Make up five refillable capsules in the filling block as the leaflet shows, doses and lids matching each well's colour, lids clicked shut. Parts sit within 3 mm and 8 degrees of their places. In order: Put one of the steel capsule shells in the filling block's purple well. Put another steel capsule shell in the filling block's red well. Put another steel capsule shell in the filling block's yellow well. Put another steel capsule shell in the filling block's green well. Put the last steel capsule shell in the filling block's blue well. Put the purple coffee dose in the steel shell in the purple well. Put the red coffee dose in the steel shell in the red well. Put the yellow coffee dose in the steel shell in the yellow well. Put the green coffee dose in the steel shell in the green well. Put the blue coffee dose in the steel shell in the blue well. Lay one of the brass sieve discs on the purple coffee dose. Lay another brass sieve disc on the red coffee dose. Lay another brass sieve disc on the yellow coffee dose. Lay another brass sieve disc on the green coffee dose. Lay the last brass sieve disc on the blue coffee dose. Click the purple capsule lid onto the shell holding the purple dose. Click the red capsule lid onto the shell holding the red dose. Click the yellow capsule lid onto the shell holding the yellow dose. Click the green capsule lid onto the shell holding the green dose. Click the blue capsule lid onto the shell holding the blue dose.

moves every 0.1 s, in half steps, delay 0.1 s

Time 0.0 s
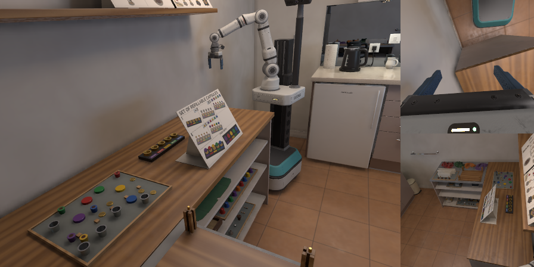C523 R523588768499600500572500431110e611500768

hold
B500500502
B500500506
B500500514
B500500525
B500500535
R500500497 B500500544
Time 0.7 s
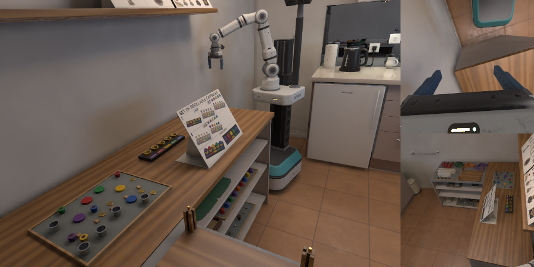C523 R523588766499600500573500432110e611500768

B500500554
B500500562
B500501572
B501501580
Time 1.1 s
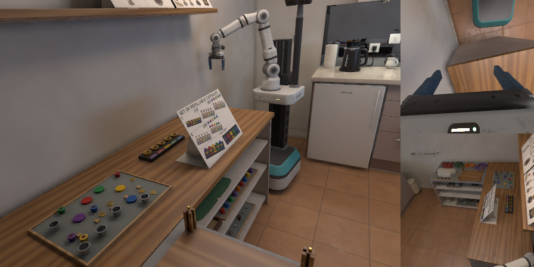C523 R525588755499600500579500439110e612500765

R502500499 B500501589
B500501597
R501500497 B500502605
B501503611
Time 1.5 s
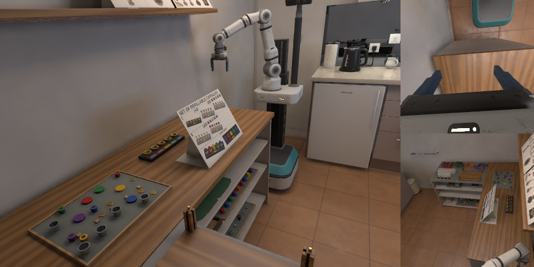C523 R530588736499600500588500452110e615500761

R499500498500498500500 B501503617
B501503621
R500500500 B499502625
B500505627
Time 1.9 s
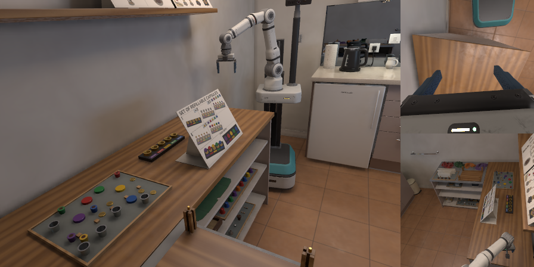C523 R542588712499600500596501474110e619500755

B500506625
B498504627
B499507630
B502511624
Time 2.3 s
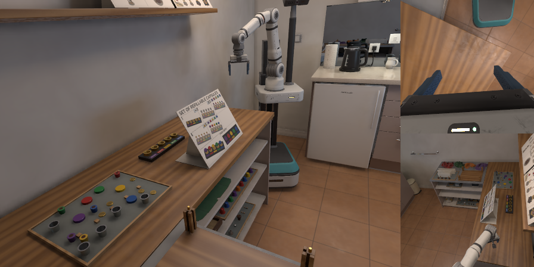C523 R561588689500600500600500499110e625500750

R511500491 B500506618
B499505617
B502511609
B502509606
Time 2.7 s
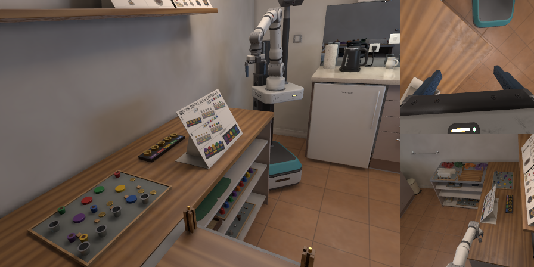C523 R587588671500600499596500526110e634500746

B500506605
B503511596
R516500495 B503512585
B499507578
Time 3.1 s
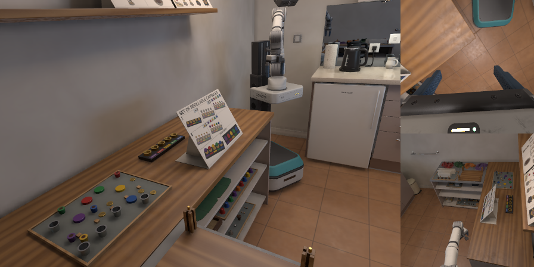C523 R618588660500600499587500550110e643500744

B500510576
R507500500 B499512570
B497510569
B496512565
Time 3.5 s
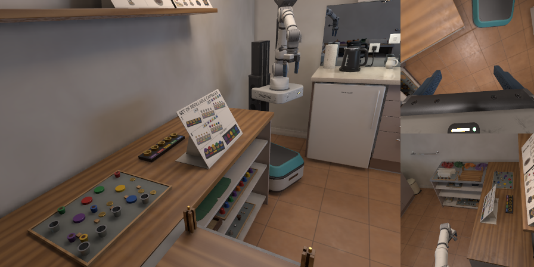C523 R640588656499600499577501563110e648500744

B496514556
B496513552
R494500500500502500500 B496514545
B497515534
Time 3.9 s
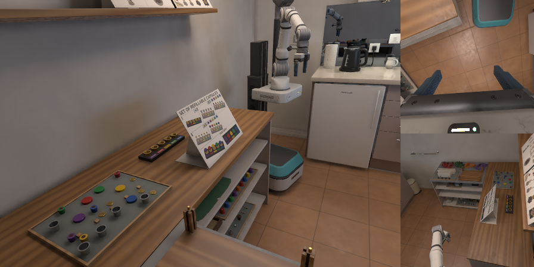C523 R652588656500600499569501572110e652500744

B496515524
R497500500
R493500498
hold
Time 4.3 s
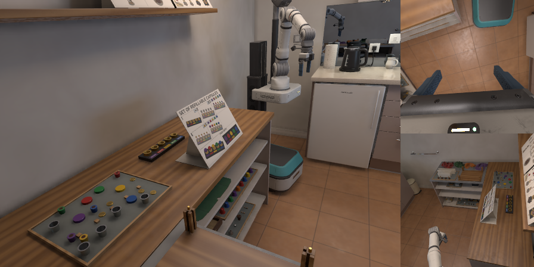C523 R658588656500600499566501575110e654500744

hold
hold
hold
hold
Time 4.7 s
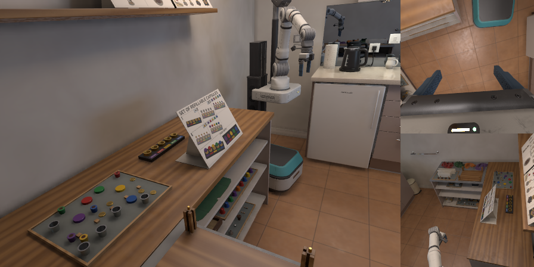C523 R658588656500600499566501575110e654500744

B500500500
B501500499
B502500497
B503500495
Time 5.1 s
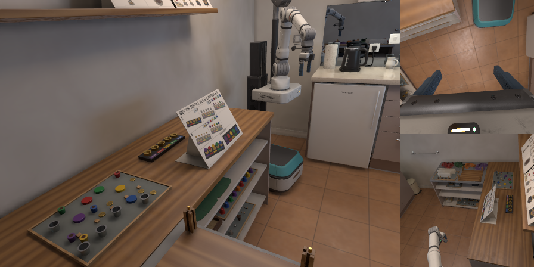C523 R659588656500600499566501575110e654500744

B506500492
B510500488
B513500484
B516499478
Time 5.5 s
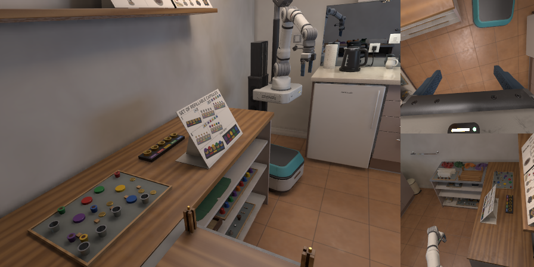C523 R661588654500600499566501575110e656500742

B519499474
B523499471
B526499468
R499500498 B528498464
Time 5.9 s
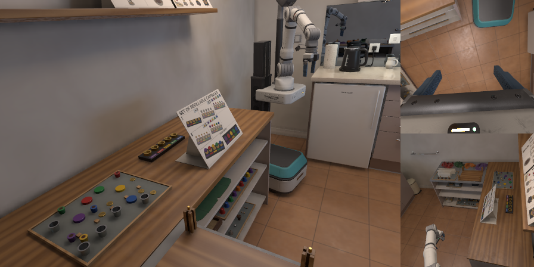C523 R663588649500600499568501574110e661500737

B531498461
B533497458
B536496457
B538496456
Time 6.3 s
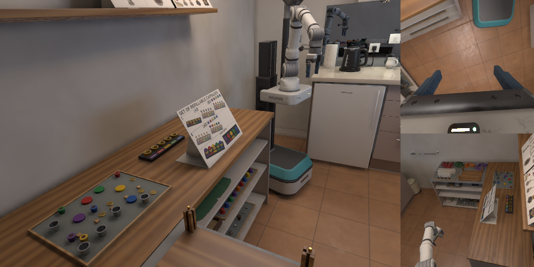C523 R665588640500600499572501570110e668500728

B541495455
B543495456
B545494456
B547494457
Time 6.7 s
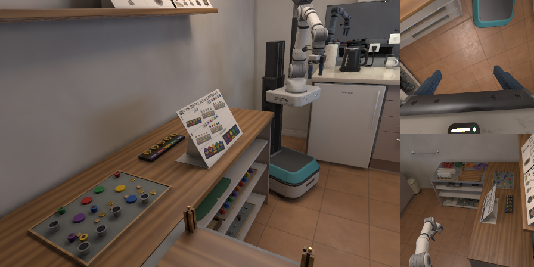C523 R664588628500600499578501563110e675500716

B549494458
B550493460
B552493459
B553493462
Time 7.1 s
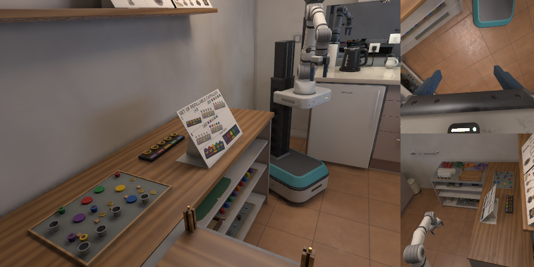C523 R662588613500600499584501554110e683500699

B555493462
B557493462
B559493463
B560493463
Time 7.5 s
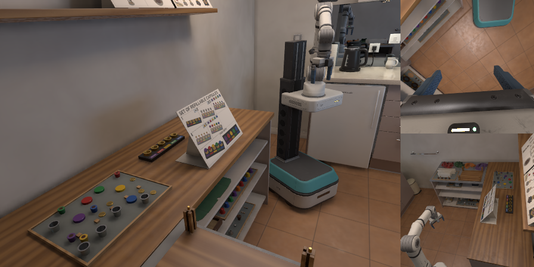C523 R659588598500600499590501544110e690500680

B562493462
B563493460
B564493459
B564493456
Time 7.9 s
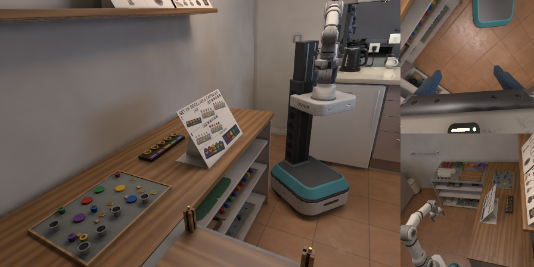C523 R655588580500600499594501533110e695500658

B565492455
B566491454
B567491454
B567491453
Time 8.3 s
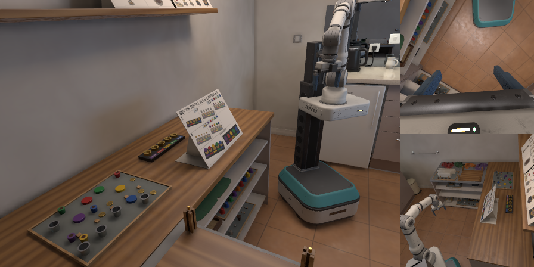C523 R649588562499600500598501522110e698500635

B567490452
B567490452
B567490454
B566490456
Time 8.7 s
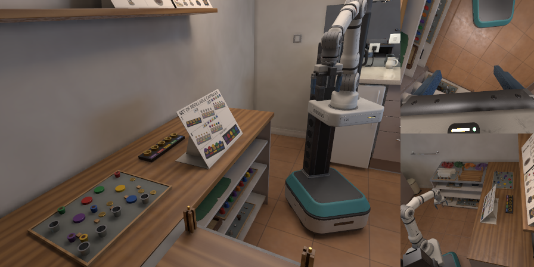C523 R640588544499600500600501509110e698500611

B564490457
B563490458
B562489459
B562489460
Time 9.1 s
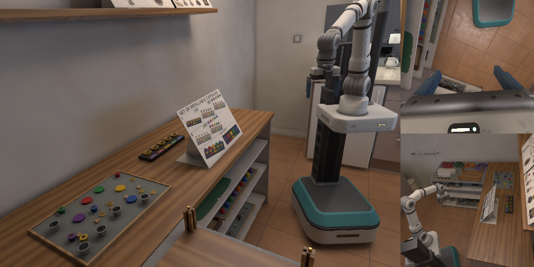C523 R629588528499600500600501496110e695500587

B561488458
B560488458
B559487459
B557487459
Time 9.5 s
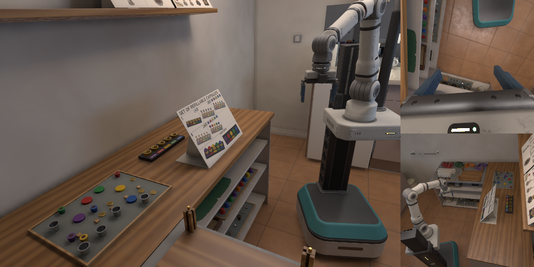C523 R618588514499600500599501484110e690500564

B555487461
B554486462
B552486465
B549486466
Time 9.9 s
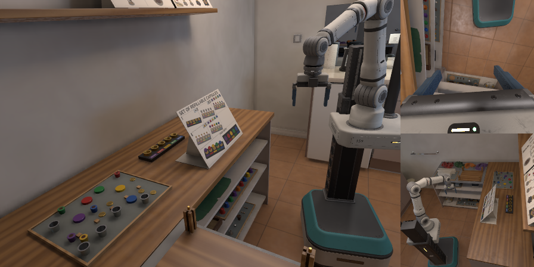C523 R605588502499600500596501473110e683500544

B547485468
B546485470
B543485472
R500500500 B541485474
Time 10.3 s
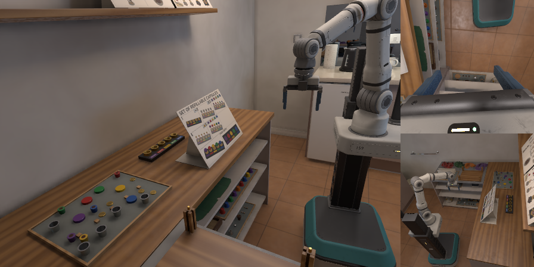C523 R593588493499600500593501463110e674500527

B538485477
B536484480
B533484482
B531484482
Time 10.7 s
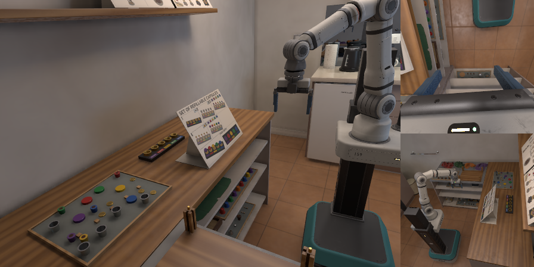C523 R582588487499600500590501456110e666500514

R502500499 B529484485
B527483487
B525483489
B523483492
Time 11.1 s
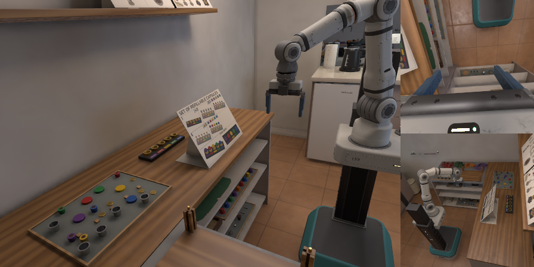C523 R573588483499600500586501450110e659500504

B520483494
B517483498
B515483501
B512483504
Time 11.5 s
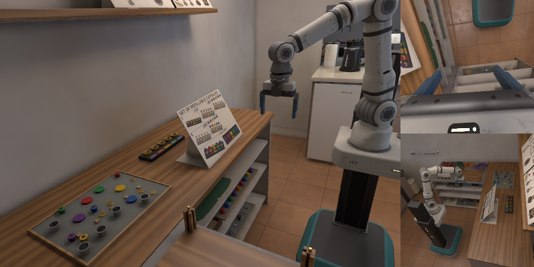C523 R567588481499600500584501446110e654500498

R498500501 B510483506
B507483506
hold
B503483503
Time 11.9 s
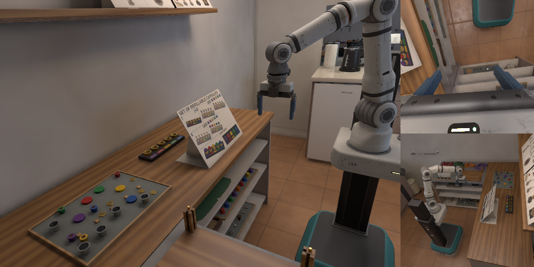C523 R565588479499600500583501445110e652500495

B508483496
B516483484
R498502497 B524483474
R497502499 B532484467
